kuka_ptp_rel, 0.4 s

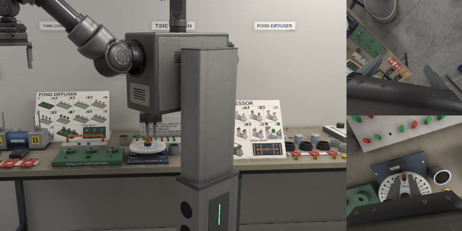R joints 91 18 -124 110 -58 -10 38, 437 -154 91, 0 0 -100, -62 -79 0, 23. L joints -14 136 19 107 -73 42 127, 417 477 481, 0 0 -100, 0 100 0, 110. Torso joints 827. Base. Camera -899 822 587, 74 -63 -23, -64 -76 0

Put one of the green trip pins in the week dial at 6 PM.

R: PTP_REL {A1 2.24, A2 5.88, A3 0.74, A4 -3.99, A5 -0.79, A6 4.43, A7 0.37}
L: PTP_REL {A1 -0.14, A2 0.10, A3 0.06, A4 -0.10, A5 0.04, A6 0.04, A7 0.02}
